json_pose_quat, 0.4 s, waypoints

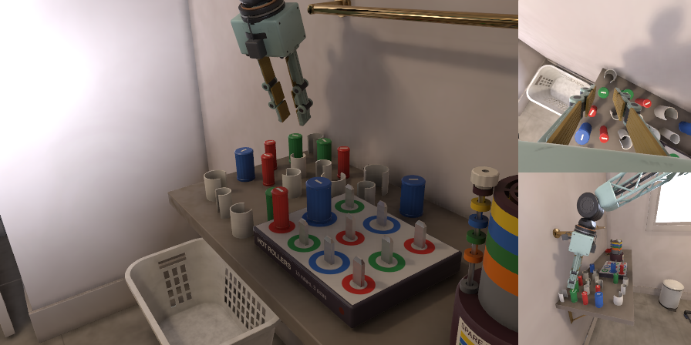R 1203 103 129, 32 11 -94, 34 -94 1, 46. Camera 635 -748 439, 44 80 -41, 86 -51 -7
{"arm": {"position": [1.203, 0.103, 0.129], "rotation": [0.026, -0.971, -0.169, -0.168], "gripper": 0.046}}

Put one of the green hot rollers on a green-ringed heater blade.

{"arm": {"position": [1.206, 0.105, 0.070], "rotation": [0.032, -0.968, -0.171, -0.180]}}
